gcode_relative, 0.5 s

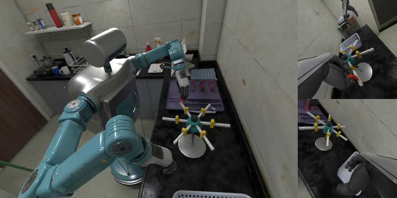R 490 -309 312, -24 -9 -97, 84 47 -26, 52, tips 15 14 124, 21 80 125, 4 80 125. L 461 114 284, 0 0 -100, -64 76 0, 10, tips 15 -34 124, 24 -58 125, 7 -59 125. Base. Camera 620 -475 766, -42 66 -62, 89 44 -14

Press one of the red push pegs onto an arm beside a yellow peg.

T1 G91 G1 X0.0 Y0.0 Z0.0 A0.0 B0.0 C0.0 S51.9
T2 G91 G1 X-0.1 Y-0.7 Z-9.0 A0.0 B0.5 C0.5 S0.0
T2 M100 (thumb) 0.1 -4.1 -0.7
T2 M100 (index) -1.3 2.2 -1.3
T2 M100 (middle) -0.7 1.5 -0.4
